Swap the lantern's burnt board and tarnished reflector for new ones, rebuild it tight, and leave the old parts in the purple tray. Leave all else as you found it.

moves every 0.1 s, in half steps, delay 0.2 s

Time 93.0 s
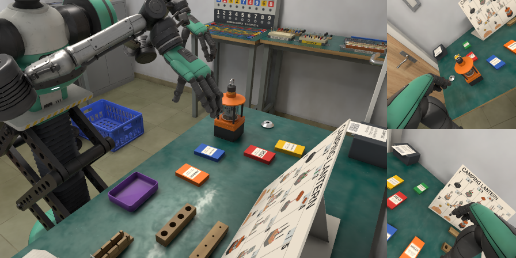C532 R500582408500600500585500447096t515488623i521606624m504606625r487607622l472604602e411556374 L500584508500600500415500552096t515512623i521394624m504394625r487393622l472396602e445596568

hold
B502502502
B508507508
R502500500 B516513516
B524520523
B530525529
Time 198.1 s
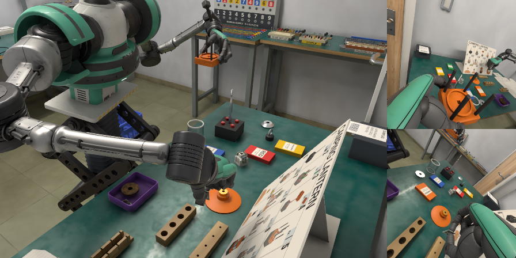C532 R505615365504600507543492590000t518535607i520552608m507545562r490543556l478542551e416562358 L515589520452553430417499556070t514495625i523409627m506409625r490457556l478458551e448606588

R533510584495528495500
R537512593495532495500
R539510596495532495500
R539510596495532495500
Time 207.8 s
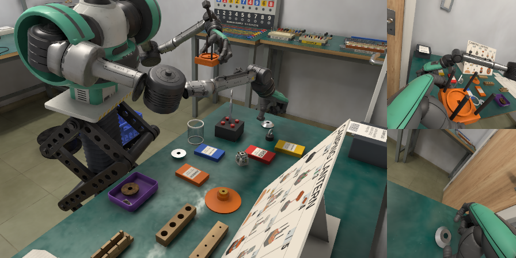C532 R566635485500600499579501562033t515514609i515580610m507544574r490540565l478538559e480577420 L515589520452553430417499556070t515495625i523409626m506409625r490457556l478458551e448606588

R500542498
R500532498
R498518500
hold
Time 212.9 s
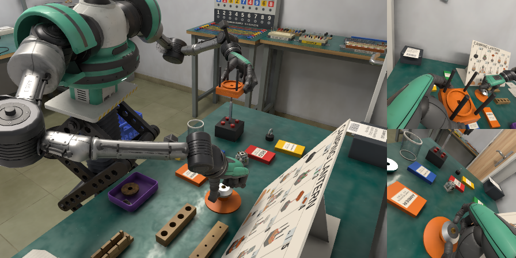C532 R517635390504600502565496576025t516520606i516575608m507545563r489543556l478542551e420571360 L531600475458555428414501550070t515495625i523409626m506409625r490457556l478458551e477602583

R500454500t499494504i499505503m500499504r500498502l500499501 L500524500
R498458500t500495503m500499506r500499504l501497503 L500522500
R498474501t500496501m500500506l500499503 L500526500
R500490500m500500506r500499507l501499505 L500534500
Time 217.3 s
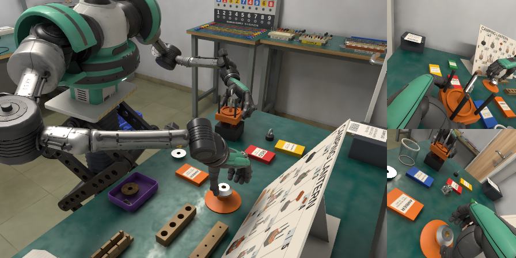C532 R517629390501600500566499575055t515513624i521582625m504584625r488583622l473585609e420569360 L531622475458555428414500550070t515495625i523409626m506409625r490457556l478458551e470607581

R500508502498500501500
R500514500
R500516500500500500500
R500512500
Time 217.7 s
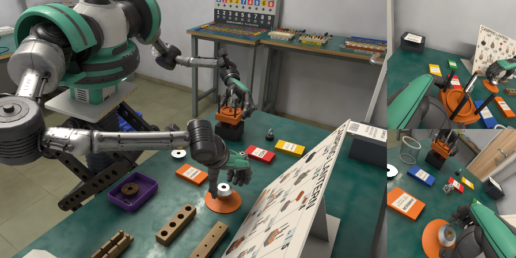C532 R516631390500600499566501575057t515511624i521582625m504583625r488583622l472585609e421570360 L531622475458555428414500550070t515495625i523409626m506409625r490457556l478458551e470607581

R500504500
hold
Rt500503500i500497500m500497500r500497500l500496500
Rt500505500i500495500m500492500r500492500l500494500
Rt500505500i500495500m500490500r500494500l500494500
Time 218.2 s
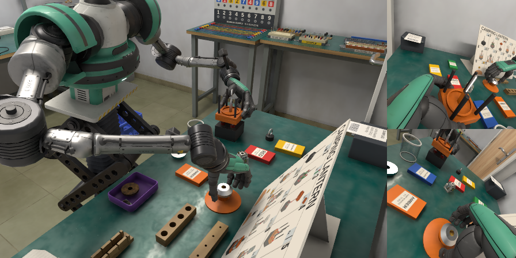C532 R516633390500600499566501575057t515511624i521582625m504583625r488583622l472585609e421571360 L531622475458555428414500550070t515495625i523409626m506409625r490457556l478458551e470607581

Rt500505500i500495500m500495500r500495500l500494500
Rt500504500i500495500m500497500r500496500l500495500
Rt500504500i500496500
Rt500502500i500499500r500495500l500496500
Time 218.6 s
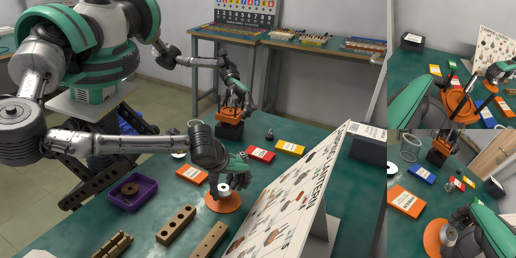C532 R516633390500600499566501575043t515517624i521576625m504574625r488576622l472577609e421571360 L531622475458555428414500550070t515495625i523409626m506409625r490457556l478458551e470607581

Rt500507499i500498499m500498499
Rt501511498i500496499m500497499
hold
Rt501511498i500494499m500495499r500498500l500498500
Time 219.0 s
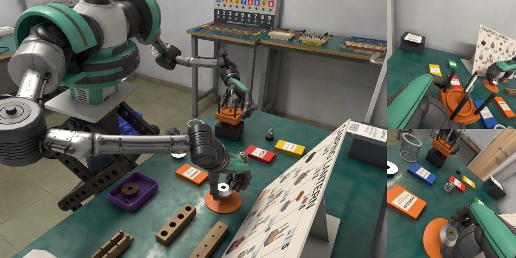C532 R516633390500600499566501575042t515518624i521575625m504574625r488571622l472573609e421571360 L531622475458555428414500550070t515495625i523409626m506409625r490457556l478458551e470607581

Ri500493499
hold
Rt500510499
hold
R500496500
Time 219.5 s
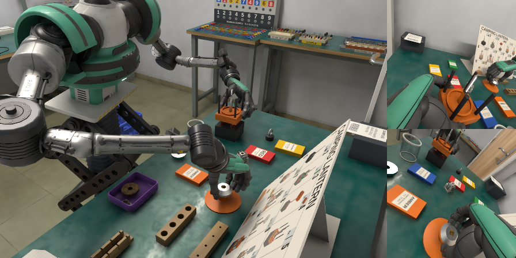C532 R516633390500600499566501575040t515519624i522575625m504573625r488568622l472570609e421571360 L531622475458555428414500550070t515495625i523409626m506409625r490457556l478458551e470607581

R500476502
R500456508500498500500
R506442536500492500500e511482498
R510440568500488500500e527482500
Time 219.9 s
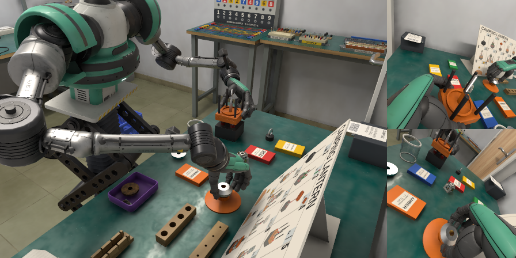C532 R517631390500600499566500575040t515519624i522574625m504573625r488568622l472570609e421570360 L531622475458555428414500550070t515495625i523409626m506409625r490457556l478458551e470608581

R512438585500484500500e538490505
R514442588500484500500
R514440588500484500500
R511442589502484500500
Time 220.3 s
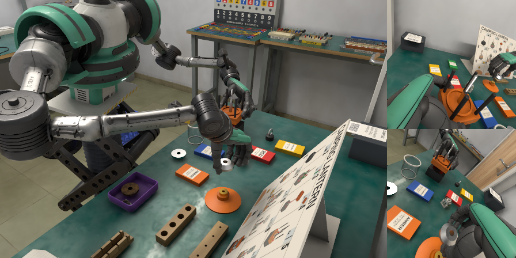C532 R519617405501600499558501581040t515519624i522574625m504573625r488568622l472570609e428567361 L531622475458555428414500550070t515495625i523409626m506409625r490457556l478458551e470607581

R513440590502482500500
R514442588500482500500
R514442588500484500500e564482526
R513442590502484500500
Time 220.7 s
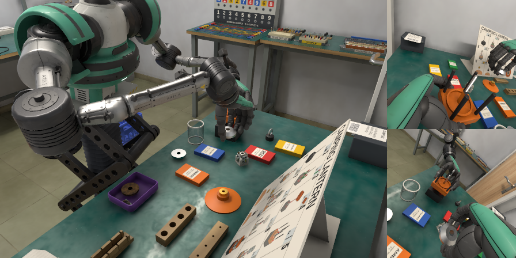C532 R522605424500600500548500588040t515519624i522574625m504573625r488568622l472570609e440566365 L531622475458555428414500551070t515495625i523409626m506409625r490457556l478458551e470607580

R513448592502484500500
R514456596500482498500
R515468598500482498500
R517480601500484500500e568486558
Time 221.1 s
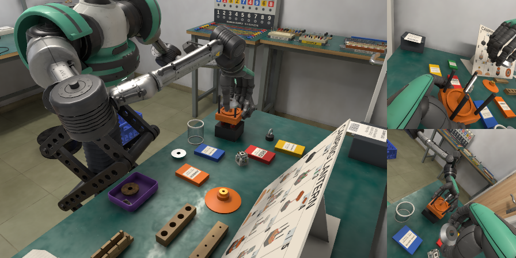C532 R525594440500600500538500592040t515519624i522574625m504573625r488568622l472570609e451563370 L531622475458555428414500551070t515495625i523409626m506409625r490457556l478458551e470607580

R515492598500484500500e562488560
R513502592500486498500e552496558
R507518563502490499500e532506539
R503530532
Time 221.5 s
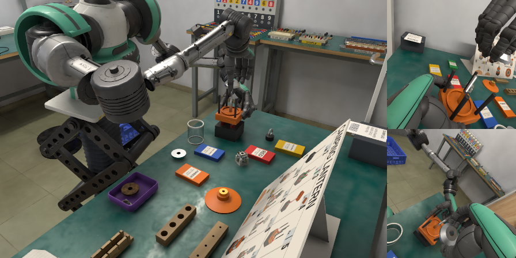C532 R529590464500600499525500597040t515519624i522574625m504573625r488568622l472570609e468561385 L531622475458555428414500551070t515495625i523409626m506409625r490457556l478458551e470607580

R502522509
R500508502500500500500
hold
hold
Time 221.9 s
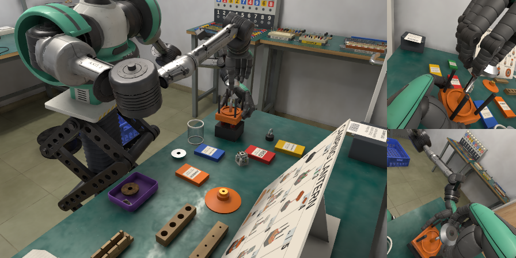C532 R530594471501600500522500598040t515519624i522574625m504573625r488568622l472570609e470562388 L531622475458555428414500550070t515495625i523409626m506409625r490457556l478458551e470608581

R500512500499498498500
R500526498
R500532500
R500534500
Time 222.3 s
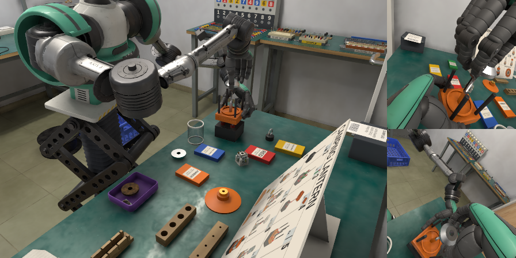C532 R530596471501600499521500598040t515519624i522574625m504573625r488568622l472570609e470564388 L531622475458555428414500550070t515495625i523409626m506409625r490457556l478458551e470608581

R498544500
R498552500
R500544500 Lt502476498i499513501m501512499
R500532500
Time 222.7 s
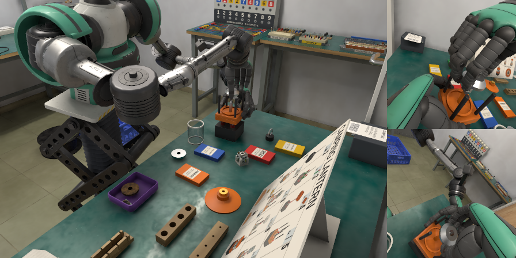C532 R530603471501600499521500598040t515519624i522574625m504573625r488568622l472570609e469567388 L531622475458555428414500550070t515495625i523409626m506409625r490457556l478458551e470608581

R500530500
R498532500t501511498i499494499r500499500
R498528500
R500520500t501508499i499496500m501497500
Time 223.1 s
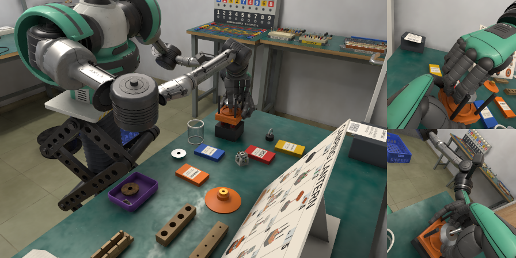C532 R530613471501600499521500598040t515519624i522574625m504573625r488568622l472570609e468572388 L531622475458555428414500550070t515495625i523409627m506409625r490457556l478458551e470608581

R500512500t500503500i500498500m500499500
Rt500499500i501500500m500501500r500501500l499501500
Rt499499500i501501500r500502500l499503500
Rt499498500i500502500m500502500r500503500l499504500
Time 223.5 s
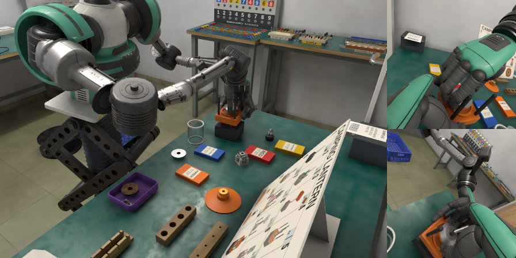C532 R530616471502600500521500598041t516518625i521575625m504574626r488568622l473569609e467573388 L531623475458555428414500550070t515495625i522409627m506409625r490457556l478458551e470608580

Rt500498500i500502500m500503500r500504500l499505500
Rt500495500i500505500m500506500r500507500l498509500
Rt500496500i500506500r500511500l498513500
Ri499506500l498514500 L498496500
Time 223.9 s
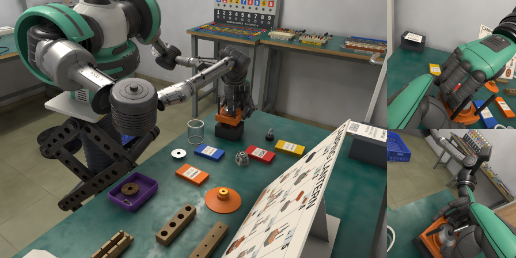C532 R530616471502600500521500598046t515516625i521577625m504576625r488571622l474571608e467573388 L531623475458555428414500550070t515495625i522409627m506409625r490457556l478458551e470608580

Ri499504500l498513500
Rl497511499
Rl495510499
Rt500501500
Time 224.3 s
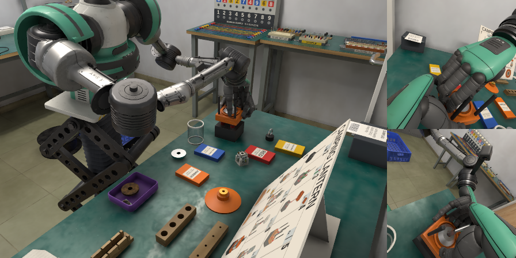C532 R529616471502600500521500598055t515512625i521584625m504581625r488581622l476581609e467573388 L531622475458555427413500550070t515495625i522409627m506409625r490457556l478458551e470608581

Ri500499500l494507499
Rl494506499
R502496500i501499500l493506499
R502480500i501499500e506482499
R502460500498500500500i501498500l492506498 L496502499
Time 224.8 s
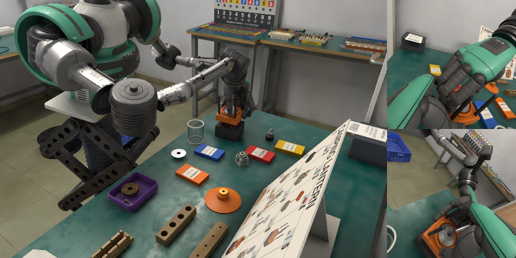C532 R529616471502600500521500598055t515513625i520584625m504581625r488582622l475586609e467573388 L532622475458555427413500550070t515495625i522409627m506409625r490457556l478458551e470608581

R504438501 L496514499
R502424500l493504499 L494526499
R500422502i500499500l499496501 L498526500
R500426502i499498500l504492501 L498520500
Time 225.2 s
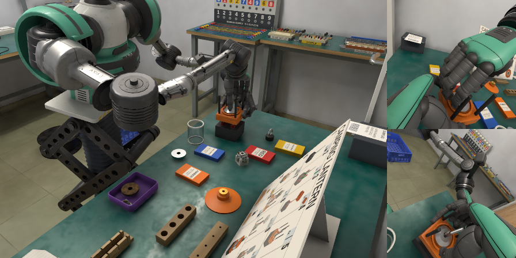C532 R530607470502600499521501598054t515513625i522582625m504581625r488582622l468592608e469567387 L531623475458555428414500550070t515495625i523409627m506409625r490457556l478458551e470608580

R500438500l505493501 L498516500
R500454500i500499500 L498514500
R498476500
hold
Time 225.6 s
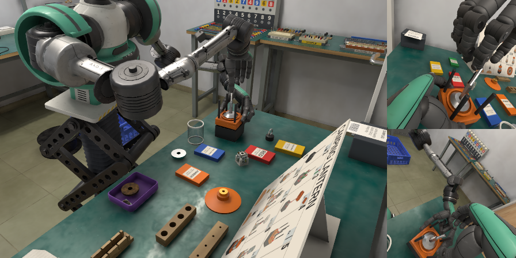C532 R530593471502600499521501598053t515513625i521581625m504581625r488582622l472584609e470562388 L531628475458555428414500550070t515495625i523409627m506409625r490457556l478458551e469609580

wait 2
Rt500499500i500501501
Rt500494501i500508502m500504501r500493498l500498500
Rt500485501i501515501m501512501r500474488l502483498
Rt500479499i502520498m502520500r501462468l506461484
